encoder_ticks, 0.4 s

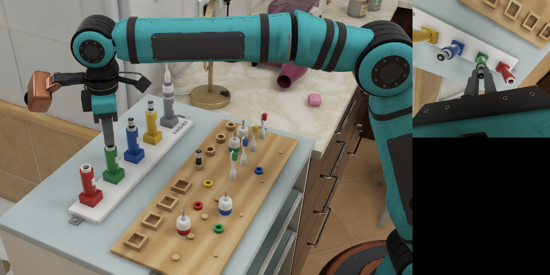R joints -37 17 76 0 87 -13, 672 464 120, 0 0 -100, -77 64 0, 12. Camera -32 1012 735, 51 -64 -58, -78 -63 1
1624,2238,2908,2046,3043,1901,12

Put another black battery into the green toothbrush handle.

1624,2238,2919,2046,3032,1901,0
